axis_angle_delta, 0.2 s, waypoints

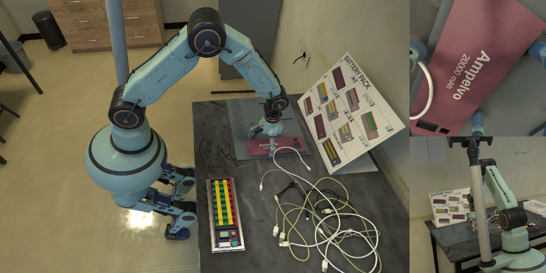R 481 -7 22, 1 0 -100, 1 100 0, 126, tips 0 -71 146, 62 35 147, -61 35 146. Base. Camera 213 -659 880, 1 64 -77, 100 -6 -5

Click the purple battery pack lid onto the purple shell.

position: 0.0 0.0 0.0; rotation: -0.53 -0.10 -0.84 0.4; gripper: 9.7; thumb: 0.0 0.8 0.0; index: -0.8 -0.5 0.0; middle: 0.8 -0.5 0.0
base: 0.0 0.0 0.0
